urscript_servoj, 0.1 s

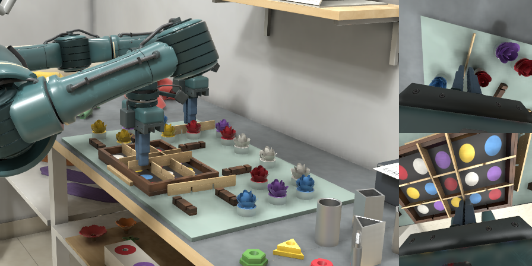R joints 112 19 -108 107 -72 74 -98, 386 -23 51, 0 1 -100, 1 -100 -1, 2. L joints 90 17 -81 34 83 -95 18, 644 226 45, 0 0 -100, 0 -100 0, 10. Torso joints 251. Base. Camera -196 -1237 514, 49 82 -29, 86 -51 2
servoj([1.9619, 0.3233, -1.8903, 1.8657, -1.2564, 1.2867, -1.7102]) # right
rq_move(251) # right
servoj([1.5715, 0.2889, -1.4199, 0.6004, 1.4488, -1.6525, 0.3101]) # left
rq_move(233) # left
set_torso([0.251])
set_base([0.000, 0.000, 0.0000])

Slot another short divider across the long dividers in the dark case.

servoj([1.9503, 0.3201, -1.8972, 1.8615, -1.2614, 1.2812, -1.7130]) # right
rq_move(255) # right
servoj([1.5618, 0.2896, -1.4190, 0.6018, 1.4456, -1.6443, 0.3104]) # left
rq_move(232) # left
